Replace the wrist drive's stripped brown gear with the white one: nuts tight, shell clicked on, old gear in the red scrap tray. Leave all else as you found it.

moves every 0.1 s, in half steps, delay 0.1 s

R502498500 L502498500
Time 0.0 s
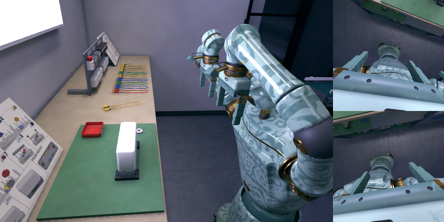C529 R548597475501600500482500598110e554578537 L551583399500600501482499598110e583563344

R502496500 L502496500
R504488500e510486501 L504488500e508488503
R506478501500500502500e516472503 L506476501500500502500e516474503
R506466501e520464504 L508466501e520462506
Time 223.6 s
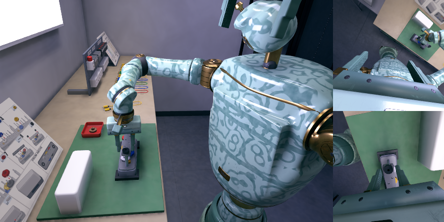C529 R468628406501600500402501480038e474570478 L536515351484598493455499589110e593498316

R429486482500504500500
R416500479500504500500
R409508479501504502500
R409510479501504502540
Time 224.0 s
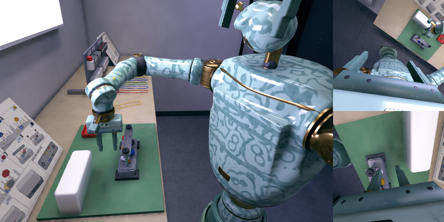C529 R451627401501600500401501484038e473568472 L536515351484598493455499589110e593498316

R411510478501504502540
R418510481501504502540
R434508485499504502517
R451506488499504502500
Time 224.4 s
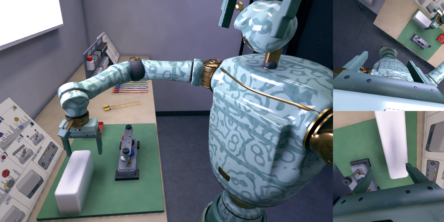C529 R432629397501600501401501487096e471569459 L536515351484598493455499589110e593498316

R471504493
hold
hold
hold
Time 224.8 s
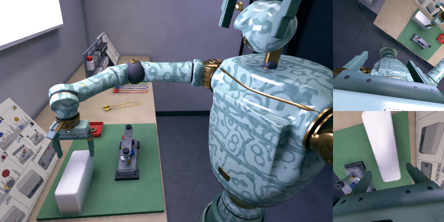C529 R427630396500600500401500488096e471569453 L536515351484598493455499589110e593498316

hold
R504508478
R506520455
R506536453
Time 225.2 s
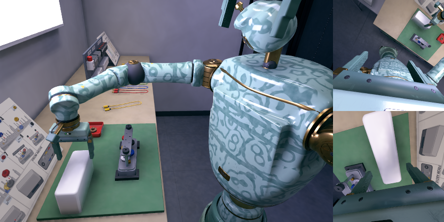C529 R428631392500600500401500488096e471570451 L536515351484598493455499589110e593498316

R505546464500500500500
R503552481
R501552496
R501536502
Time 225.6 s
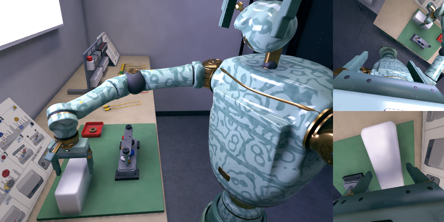C529 R428642386500600500401500488096e472575442 L536515351484598493455499589110e593498316

R500516500
hold
R502500499
R502498501500500500460
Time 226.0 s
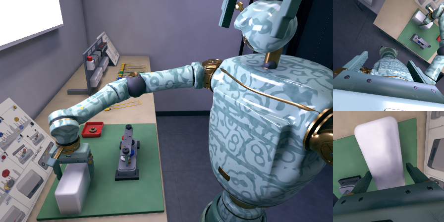C529 R428645386500600500401500488096e473578441 L536515351484598493455499589110e593498316

hold
R500498500
hold
hold
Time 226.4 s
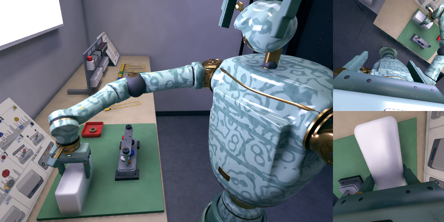C529 R428645386500600500401500488068e473578442 L536515351484598493455499589110e593498316

R500494500
R502482501
R511454509
R523430523
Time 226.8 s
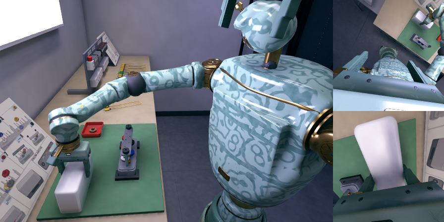C529 R429643386500600500401500488068e473578442 L536515350484598493455499589110e593498316

R541424543
R555430558500500500500
R561432564
R565434563
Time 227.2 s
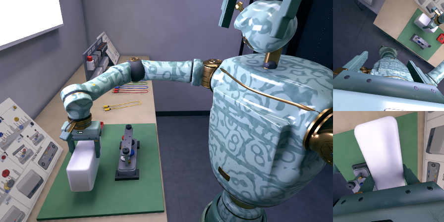C529 R438627396499600500401499488068e471569458 L536515351484598493455499589110e593498316

R567438565
R568444568
R572460574
R574478575
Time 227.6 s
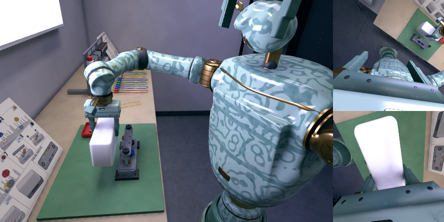C529 R453615411499600500401499488068e475563477 L536515351484598493455499589110e593498316

R569500572502500499500
R558516561
R537534536
R511548511
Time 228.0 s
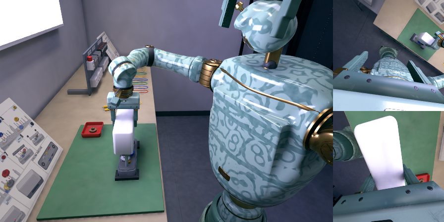C529 R466616425499600500401499488068e482564494 L536515351484598493455499589110e593498316

R500556500
R500554500
R500544500e500512500
R500536500
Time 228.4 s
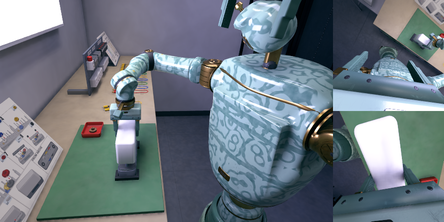C529 R467628425500600500401500488068e482569495 L536515351484598493455499589110e593498316

R502526499
R502518501
hold
hold
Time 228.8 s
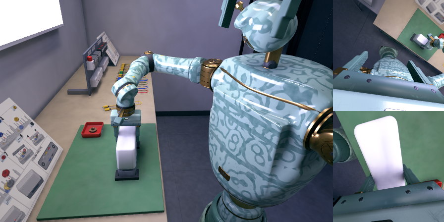C529 R467634425500600500401500488068e482571495 L536515351484598493455499589110e593498316

hold
hold
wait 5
R501502502
R501504502
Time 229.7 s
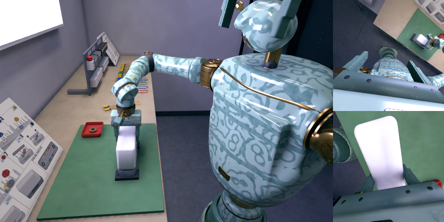C529 R467634425500600500401500488068e482571495 L536515351484598493455499589110e593498316

R500506500
R500508500
hold
R500498500500500500500
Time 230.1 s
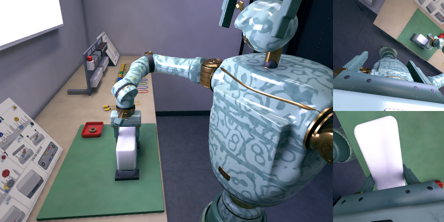C529 R467635425500600500401500488068e482571495 L536515351484598493455499589110e593498316

hold
hold
hold
hold
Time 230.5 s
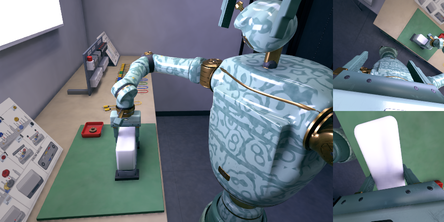C529 R467635425500600500401500488068e482571495 L536515351484598493455499589110e593498316

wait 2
R502496501501500502500
R502494501
hold
R502498501500502500500
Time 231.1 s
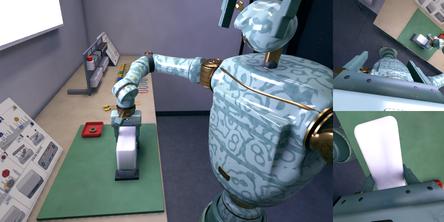C529 R467634426500600500401500488068e482571496 L536515351484598493455499589110e593498316

R502500501
R502504499
R502506499
R500506500
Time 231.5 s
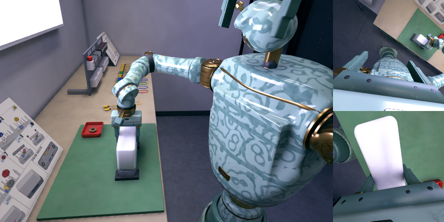C529 R467635426500600500401500489068e483571496 L536515351484598493455499589110e593498316

hold
hold
hold
R502502499
R502506499
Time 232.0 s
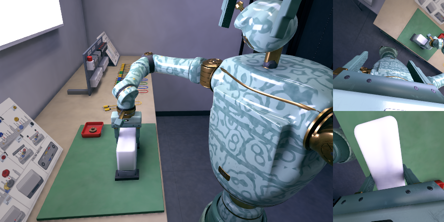C529 R467636426500600500401500489068e482572496 L536515351484598493455499589110e593498316

R500508500
R501510502
R501514502
R501516502
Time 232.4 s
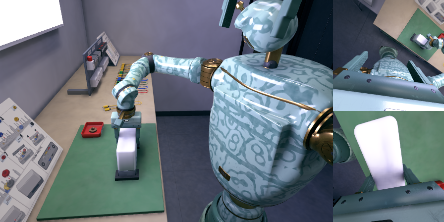C529 R467636425500600500401500489068e482572496 L536515351484598493455499589110e593498316

hold
hold
R502510501
R502506501
R502500501
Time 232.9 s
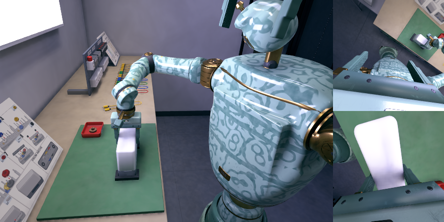C529 R467636426501600500401501489068e482572496 L536515351484598493455499589110e593498316

R502496501
hold
hold
hold
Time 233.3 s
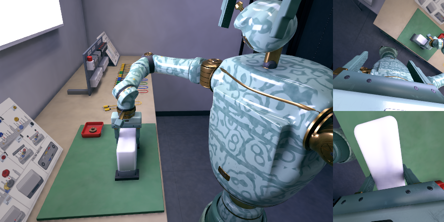C529 R467636426500600500401500488068e483572496 L536515351484598493455499589110e593498316

hold
R500500500500500500528
hold
hold
hold
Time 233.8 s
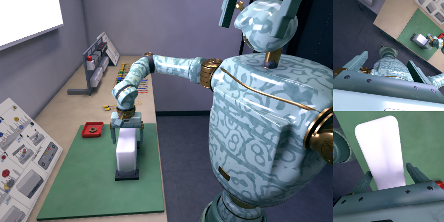C529 R467636426501600500401500488096e482572496 L536515351484598493455499589110e593498316

R500496500
R502484499
R502466501
R502450501
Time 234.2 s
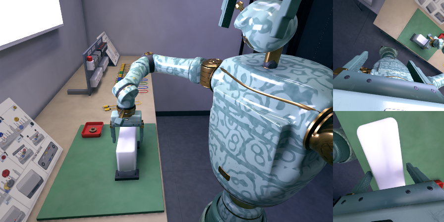C529 R467634426500600500401500488096e483572496 L536515351484598493455499589110e593498316

R503438503
R513432525
R527432553
R538448579
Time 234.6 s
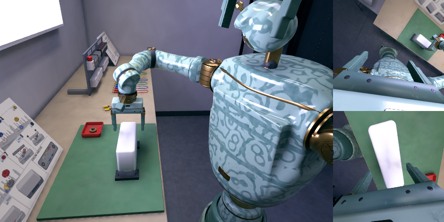C529 R469620429500600500401500488096e484567499 L536515350484598493455499589110e593498316

R544466594502500499500
R546472600
R544476594
R540480578
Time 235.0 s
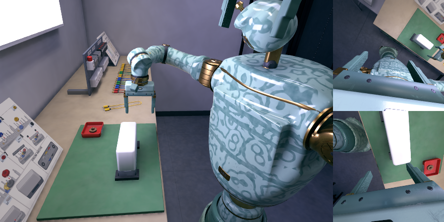C529 R478612449500600499401499488096e499566515 L536515351484598493455499589110e593498316

R530486558
R515492533
hold
hold
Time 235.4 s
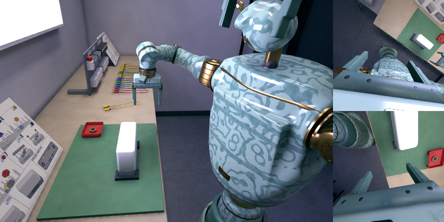C529 R484609460500600500401500488096e513568524 L536515351484598493455499589110e593498316

hold
hold
hold
hold
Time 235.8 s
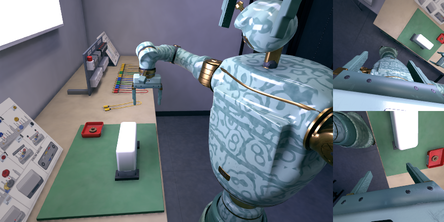C529 R483609460500600500401500488096e513568524 L536515351484598493455499589110e593498316

hold
hold
hold
hold
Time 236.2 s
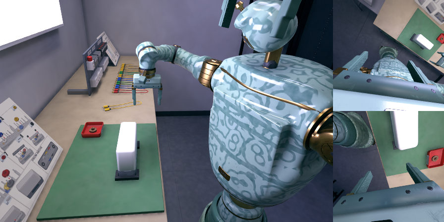C529 R483609460500600500401500488096e513568524 L536515351484598493455499589110e593498316

hold
hold
hold
hold
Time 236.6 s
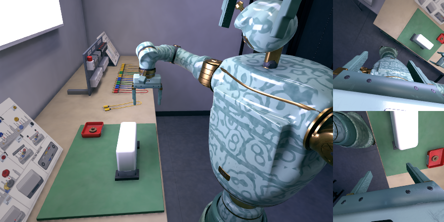C529 R483609460500600500401500488096e513568524 L536515351484598493455499589110e593498316

done
